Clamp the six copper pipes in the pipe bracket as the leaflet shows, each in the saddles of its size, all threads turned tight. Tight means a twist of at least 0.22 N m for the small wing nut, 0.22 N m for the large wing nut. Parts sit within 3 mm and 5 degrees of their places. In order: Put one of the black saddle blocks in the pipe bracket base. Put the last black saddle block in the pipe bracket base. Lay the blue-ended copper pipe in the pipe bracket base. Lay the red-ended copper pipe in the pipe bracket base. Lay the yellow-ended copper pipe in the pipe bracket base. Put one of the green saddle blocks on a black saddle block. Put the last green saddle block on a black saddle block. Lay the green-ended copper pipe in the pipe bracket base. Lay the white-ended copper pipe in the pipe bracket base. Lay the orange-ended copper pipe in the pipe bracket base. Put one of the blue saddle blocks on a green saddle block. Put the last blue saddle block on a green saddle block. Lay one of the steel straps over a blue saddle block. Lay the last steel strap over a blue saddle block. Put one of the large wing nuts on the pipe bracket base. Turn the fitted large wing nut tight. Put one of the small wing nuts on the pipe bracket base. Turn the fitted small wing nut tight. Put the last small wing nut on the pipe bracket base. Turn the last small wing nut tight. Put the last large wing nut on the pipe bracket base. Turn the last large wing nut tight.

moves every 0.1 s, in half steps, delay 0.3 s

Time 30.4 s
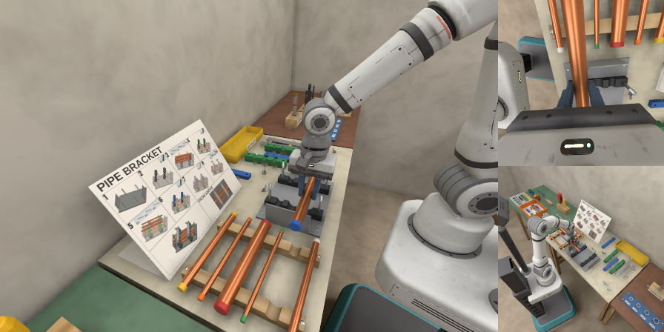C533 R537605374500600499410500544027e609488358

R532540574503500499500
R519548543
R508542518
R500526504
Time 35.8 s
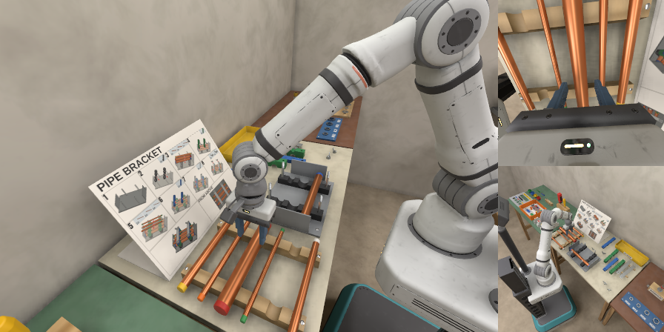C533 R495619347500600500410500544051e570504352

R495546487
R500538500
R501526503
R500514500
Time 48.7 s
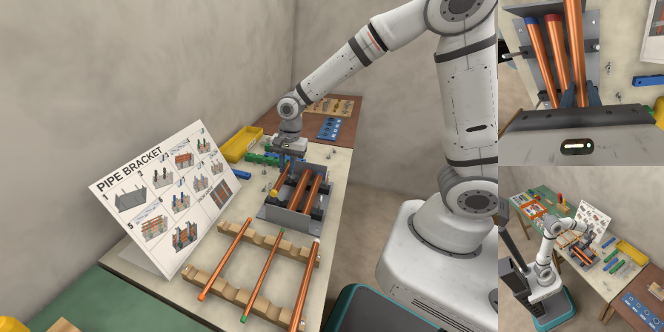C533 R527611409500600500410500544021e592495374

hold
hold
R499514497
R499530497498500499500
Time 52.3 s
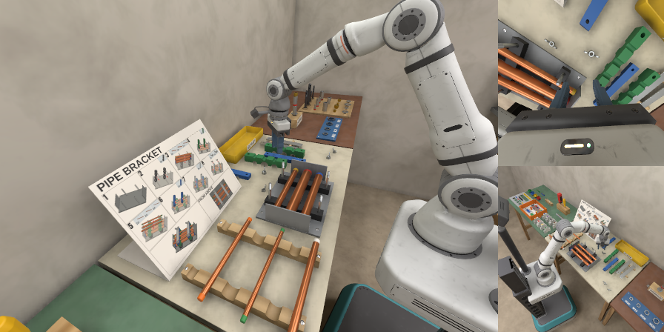C533 R522606442500600499476501597045e584504392

R491560548502542501500
R494538530500528500500
R498518514500514500500
hold
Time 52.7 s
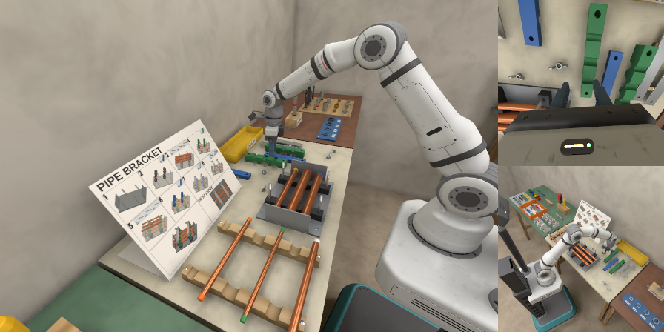C533 R519621461500600500529500596045e577515404

hold
hold
hold
R498512499
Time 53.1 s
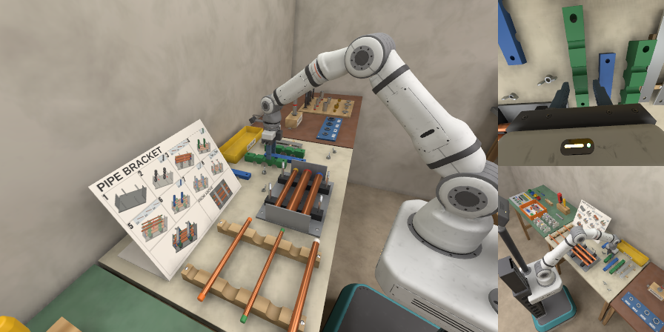C533 R519626465500600500542500591045e575520408

R496524498500498500500
R496534498
R498534499
R500528500
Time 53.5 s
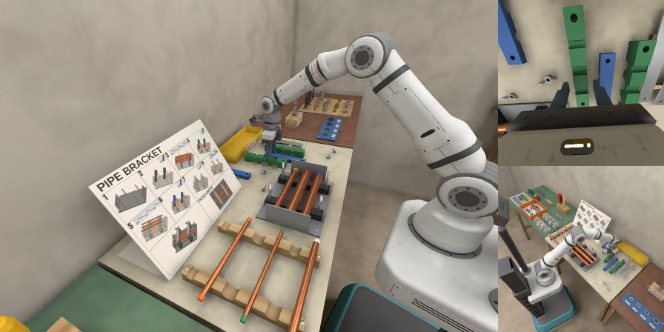C533 R519627465500600500541500591045e575520408

R502520501
hold
hold
hold
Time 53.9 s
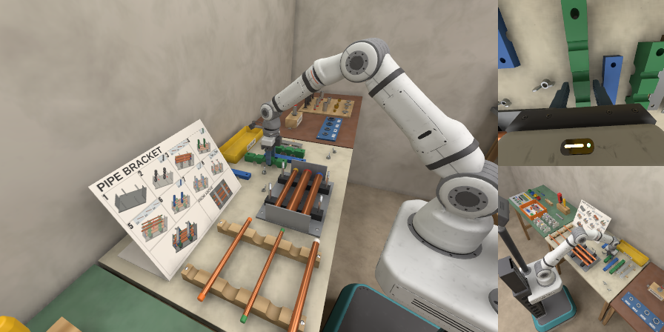C533 R518633465500600500541500591045e573523410

R500500500500500500460
R500500500500500500460
R500500500500500500460
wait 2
R500500500500500500460
R500498500500500500466
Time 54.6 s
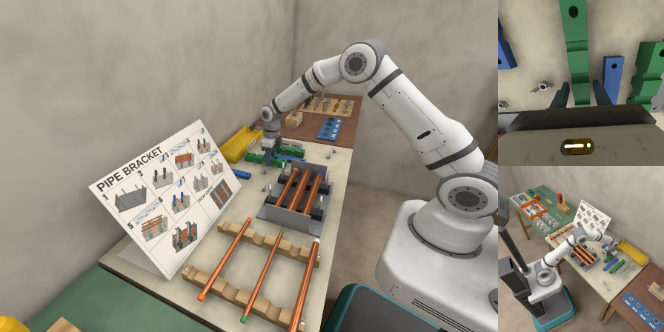C533 R518635465500600500541500591045e573523410

hold
hold
hold
hold
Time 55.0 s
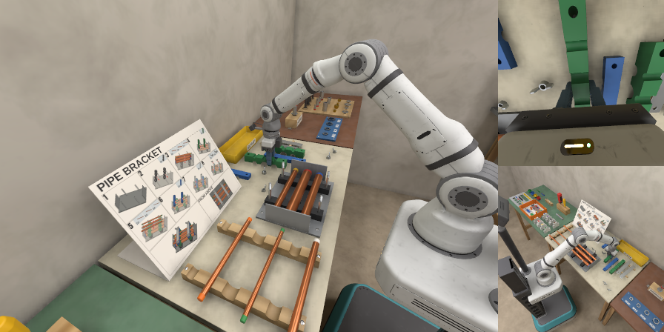C533 R518635465500600500541500591030e573523410

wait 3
R501478498
R501456498
R500424500
R500404500
R501388498
R505390489
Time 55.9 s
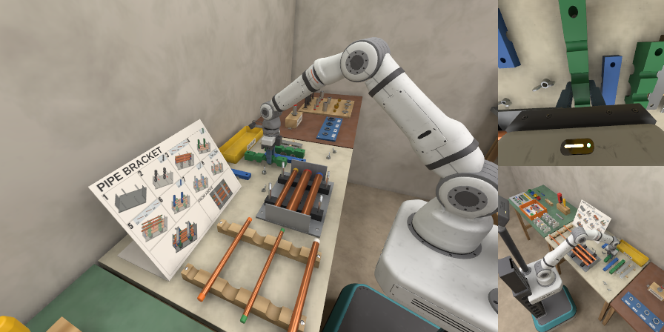C533 R518631465500600500541500591030e574522409

R510418459
R518452423500502500500
R524480395
R525492387
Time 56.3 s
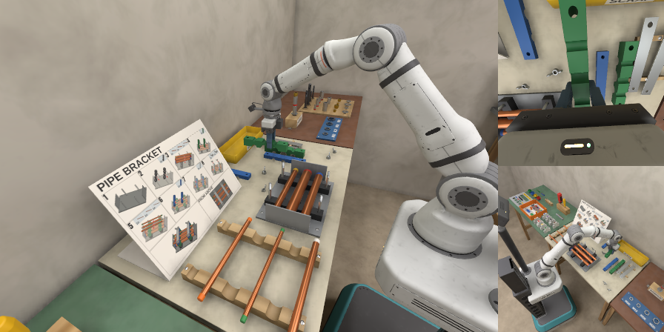C533 R518611464500600500540500591030e579514404

R527500388
R527500388498502499500
R527498388
R525498387
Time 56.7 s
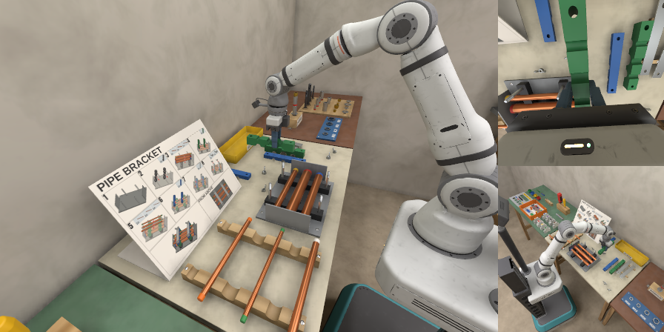C533 R522605446500600500541500591030e585503391

R525500387
R527500386500502500500
R527500388
R526498390497502501500
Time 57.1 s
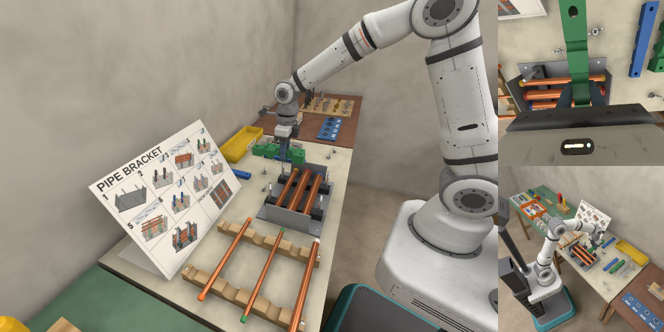C533 R528605424500600500542500591030e592496379

R524498395
R522500405
R515508431
R508514460
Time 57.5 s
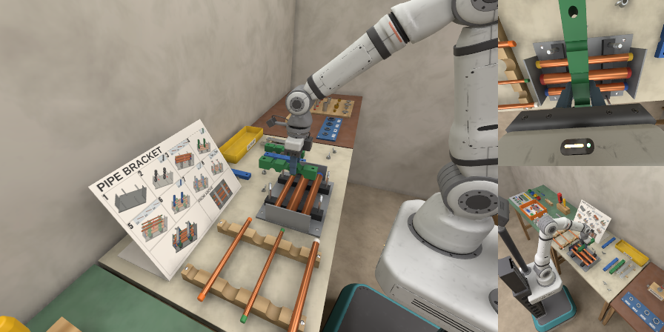C533 R533605401500600500543499590030e600491368

R502516484
R500510496
hold
hold
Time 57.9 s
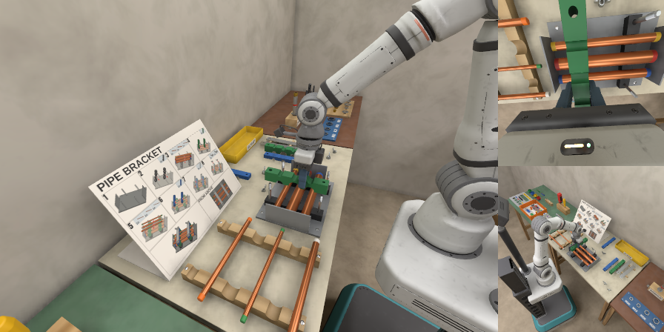C533 R536606387500600500543500590030e605489362

hold
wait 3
R500506500
R498512499503502499500
R498518499
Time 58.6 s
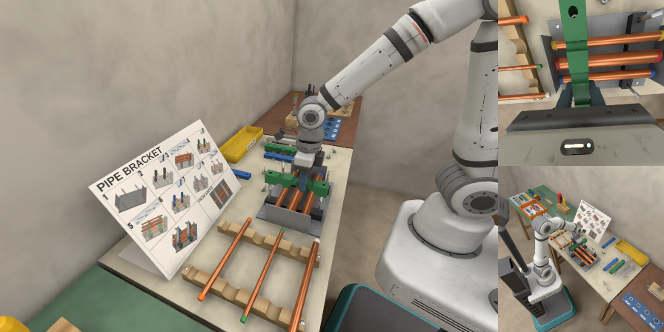C533 R536608386500600499543500590030e604489363

R498520499
R502536501
R499552502
R499564502
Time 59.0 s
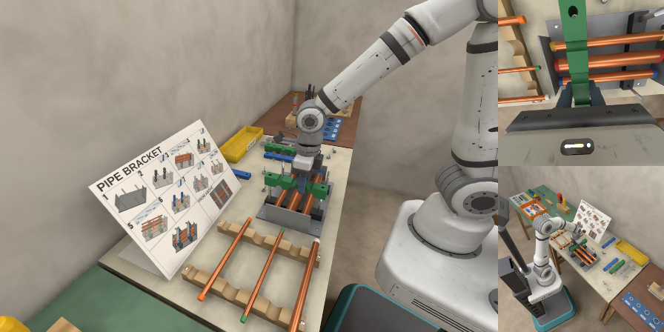C533 R536610386501600501544499590030e602490363

R500562500500500500500
R500546500
R500528500
R500512500
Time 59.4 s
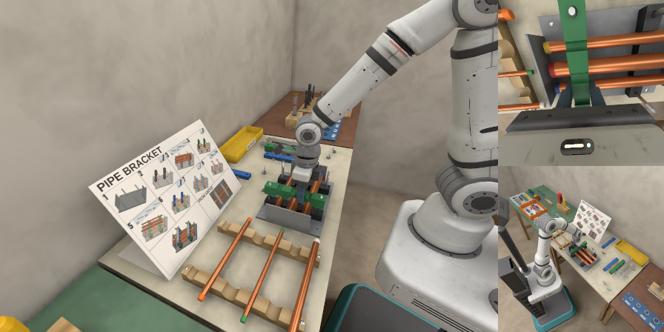C533 R536621386501600500544499590030e595492365

hold
hold
R500500500500500500512
hold
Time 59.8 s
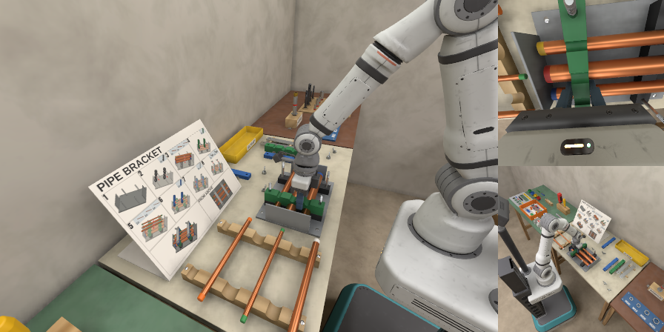C533 R536626386501600500544499590030e590494367

hold
hold
hold
hold
hold
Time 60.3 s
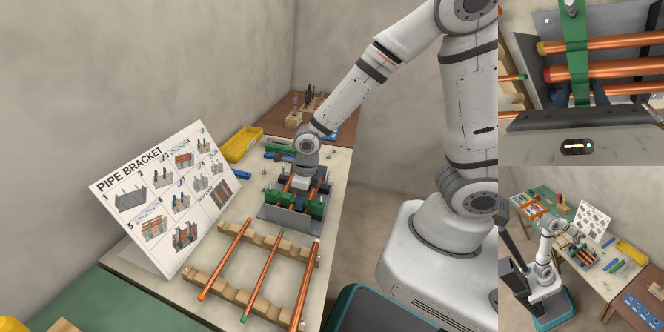C533 R536626386501600500544500590042e590494367

hold
R500480500
R500456500
R502424501
R502408505
R508414533
R513436568
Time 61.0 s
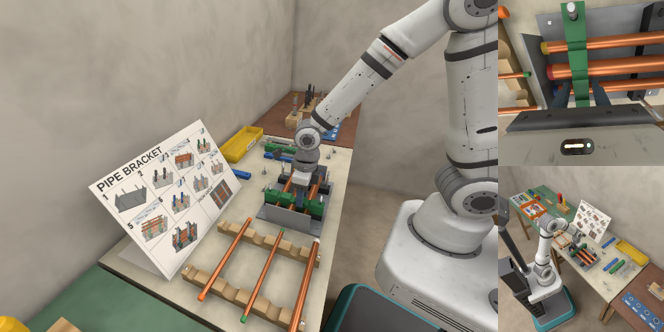C533 R536621386501600500544500590042e593493366

R516466597
R517486611
R519498616
R521500619502500501503
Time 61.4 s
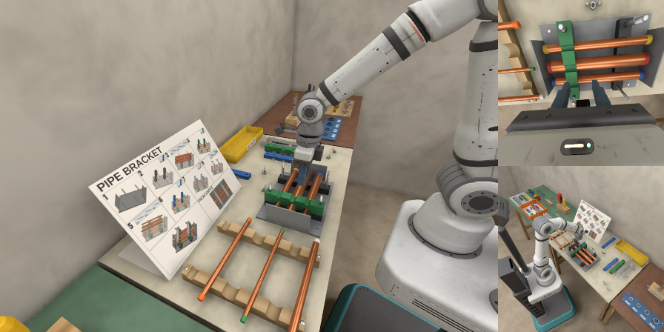C533 R538605395500600500544500590042e604489364

R521502619
R521502617
R521502617501502498500
R519500618
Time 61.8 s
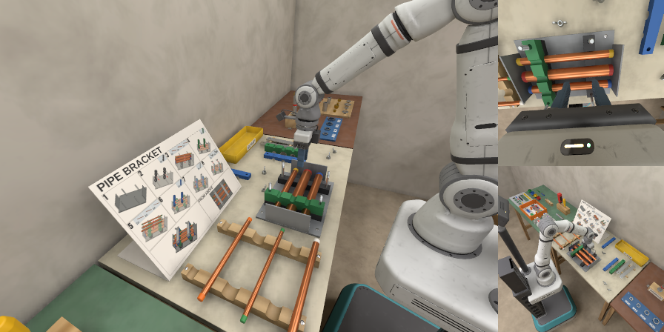C533 R541605418500600500544500590043e603491372

R519500616
R519504616
R520514614
R519528612
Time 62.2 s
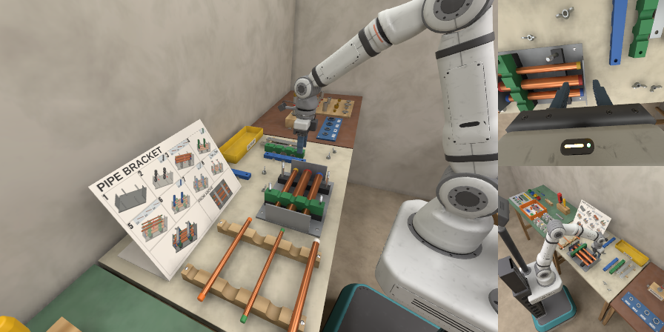C533 R545605441500600499544500590045e599494383

R518546605
R516562593
R513574579
R512574565
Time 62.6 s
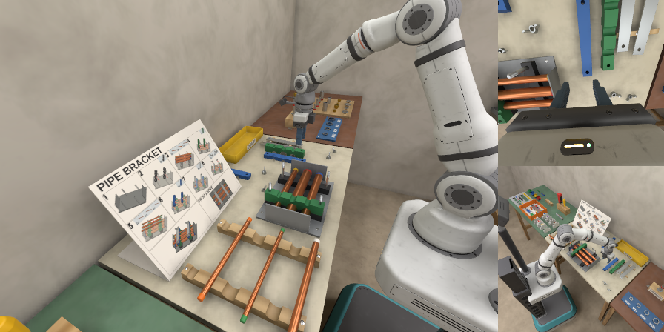C533 R549608464500600499544500590045e596501397

R508560549
R505538530
R501518513
hold
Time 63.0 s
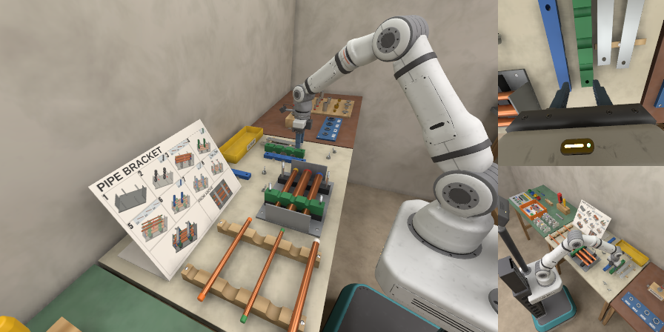C533 R552622479500600499544500590045e593511411

hold
hold
R498512499
R496524498
R496536498
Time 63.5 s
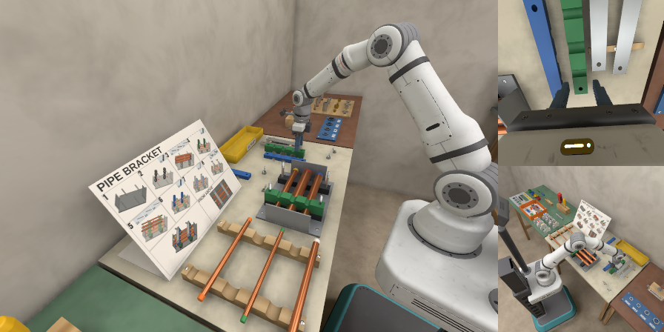C533 R552626482500600500544500590045e592515415

R497536501
R500530500
R500520500
hold
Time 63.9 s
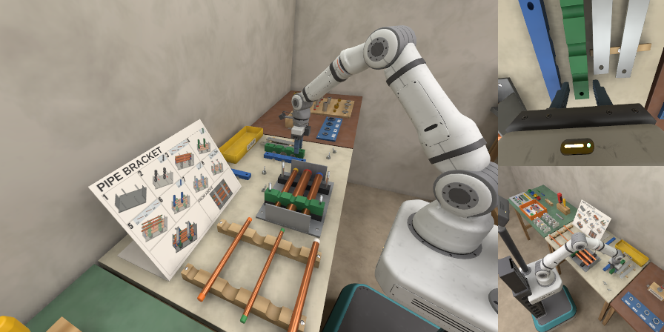C533 R552631481500600500544500590045e591517416

hold
hold
R500500500500500500460
R500500500500500500460
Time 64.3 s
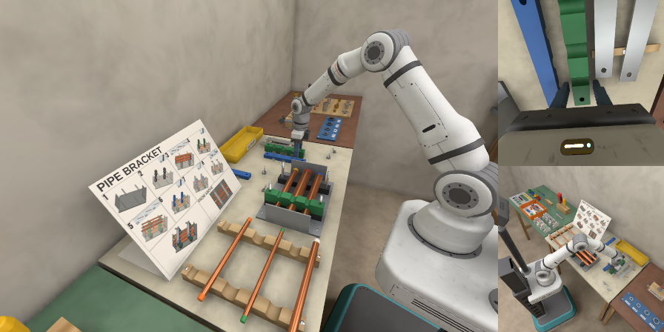C533 R552635481500600500544500590045e590519418

R500500500500500500460
R500500500500500500460
hold
hold
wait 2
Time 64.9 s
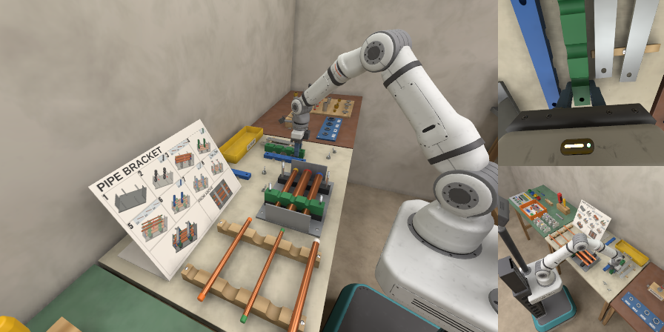C533 R552635481500600500544500590030e590519418

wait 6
R500482500
R500458500
R500426500
R501402498
R501388498
R501390492
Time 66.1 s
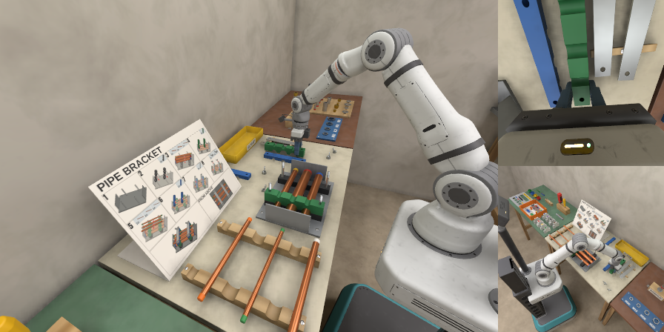C533 R552632482501600500544500590030e590517417

R506418459
R510452422
R514480393
R514492387
